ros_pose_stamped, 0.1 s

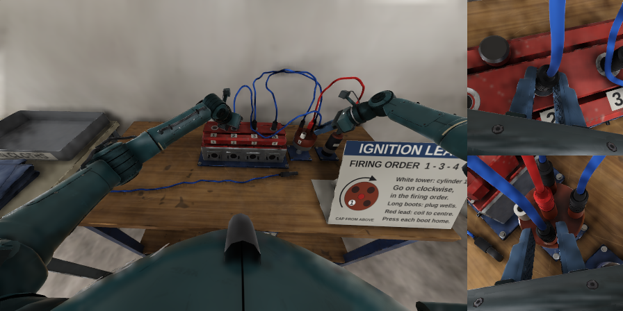R 649 -336 173, 36 52 -77, 82 -57 0, 25. L 675 23 170, 60 -28 -75, -44 -90 -2, 20. Base. Head 2 47. Camera 107 3 573, 69 3 -72, 4 -100 0
right_pose: {position: {x: 0.6488, y: -0.3358, z: 0.1730}, orientation: {x: -0.836, y: -0.434, z: -0.298, w: 0.155}}
right_gripper: {position: 0.0252}
left_pose: {position: {x: 0.6750, y: 0.0235, z: 0.1704}, orientation: {x: 0.911, y: -0.215, z: 0.346, w: 0.070}}
left_gripper: {position: 0.0202}
base: {forward: 0.0000, left: 0.0000, turn_left: 0.000}
head: {pan: 0.039, tilt: 0.812}

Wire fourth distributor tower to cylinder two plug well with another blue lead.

right_pose: {position: {x: 0.6504, y: -0.3358, z: 0.1718}, orientation: {x: -0.836, y: -0.435, z: -0.296, w: 0.155}}
left_pose: {position: {x: 0.6725, y: 0.0242, z: 0.1516}, orientation: {x: 0.907, y: -0.252, z: 0.329, w: 0.079}}
left_gripper: {position: 0.0004}
base: {forward: 0.0001, left: 0.0001, turn_left: 0.000}
head: {pan: 0.040, tilt: 0.812}
